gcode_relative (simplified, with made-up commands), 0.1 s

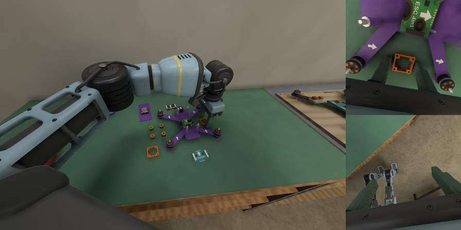R 365 -339 206, 0 0 -100, 0 -100 0, 110. L 595 8 13, -1 0 -100, 82 58 -1, 48. Base. Head 19 44. Camera 218 27 379, 68 24 -69, 33 -95 0

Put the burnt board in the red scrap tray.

T2 G91 G1 X-0.2 Y0.0 Z6.0
